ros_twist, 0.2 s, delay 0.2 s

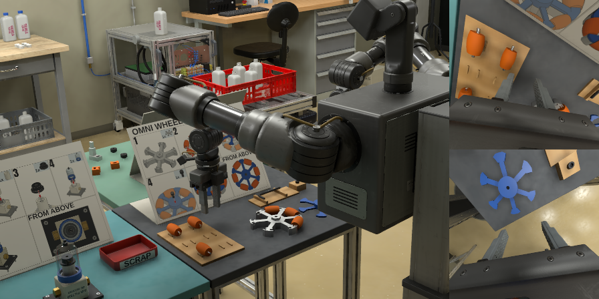R 409 -244 952, 0 0 -100, 94 -34 0, 70. L 552 168 906, 0 0 -100, 17 -99 0, 42. Base. Camera -805 1187 1697, 73 -58 -34, -64 -77 -5

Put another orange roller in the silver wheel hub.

right_twist: {linear: {x: 0.000, y: 0.000, z: 0.000}, angular: {x: 0.00, y: 0.00, z: 0.00}}
right_gripper: {position: 0.070}
left_twist: {linear: {x: 0.026, y: 0.058, z: -0.016}, angular: {x: -0.01, y: 0.01, z: -0.29}}
left_gripper: {position: 0.042}
cmd_vel: {linear: {x: 0.000, y: 0.000}, angular: {z: 0.00}}
